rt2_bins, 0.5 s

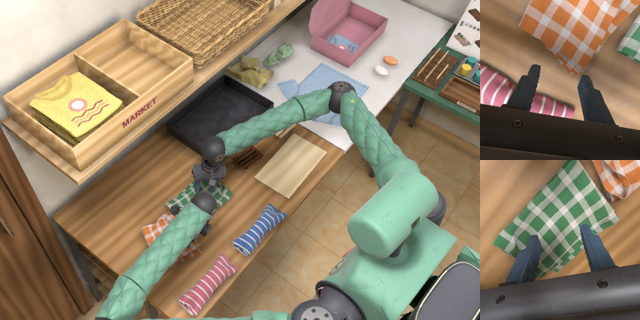R 739 -10 930, 5 20 -98, 48 85 20, 50. L 626 162 919, 12 17 -98, 28 -95 -13, 48. Base. Camera -25 700 2474, 39 -46 -80, -73 -68 4

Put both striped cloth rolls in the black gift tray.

0 87 92 130 99 136 78 113 106 140 130 102 146 185 118 128 128 128
